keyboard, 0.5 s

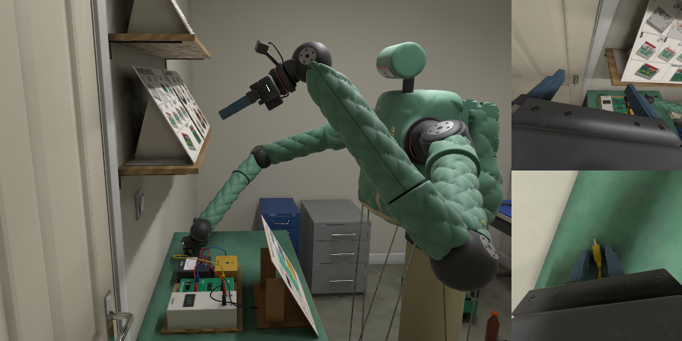R -302 778 1754, -34 70 63, 88 0 47, 30. L -56 71 939, -85 50 15, 15 -4 99, 110. Base. Camera 793, 0 22 98, 100 0 0

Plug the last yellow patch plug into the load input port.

R> w1 x30
